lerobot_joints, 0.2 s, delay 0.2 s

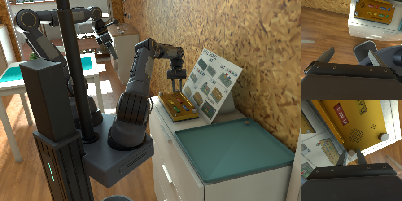R joints -36 76 -44 45 24 73 160, 621 9 864, 0 -1 -100, -52 85 -1, 31. L joints 1 -16 13 111 -11 72 -19, 336 213 1123, 27 -15 -95, -50 -86 0, 110. Torso joints 487. Base. Camera -556 -875 1493, 66 62 -43, 66 -75 -7
{"right_j1.pos": -35.9, "right_j2.pos": 76.4, "right_j3.pos": -43.6, "right_j4.pos": 45.4, "right_j5.pos": 23.9, "right_j6.pos": 73.0, "right_j7.pos": 159.7, "right_grip.pos": 28, "left_j1.pos": 1.0, "left_j2.pos": -15.5, "left_j3.pos": 12.8, "left_j4.pos": 110.7, "left_j5.pos": -10.6, "left_j6.pos": 71.5, "left_j7.pos": -19.1, "left_grip.pos": 100, "t1.pos": 486.5, "forward.pos": 0.0, "left.pos": 0.0, "turn_left.pos": 0.0}

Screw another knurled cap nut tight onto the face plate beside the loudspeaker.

{"right_j1.pos": -33.5, "right_j2.pos": 74.5, "right_j3.pos": -35.9, "right_j4.pos": 45.4, "right_j5.pos": 16.2, "right_j6.pos": 71.8, "right_j7.pos": 108.3, "right_grip.pos": 28, "left_j1.pos": 1.0, "left_j2.pos": -15.6, "left_j3.pos": 12.8, "left_j4.pos": 110.7, "left_j5.pos": -10.6, "left_j6.pos": 71.6, "left_j7.pos": -19.1, "left_grip.pos": 100, "t1.pos": 486.4, "forward.pos": 0.0, "left.pos": 0.0, "turn_left.pos": 0.0}
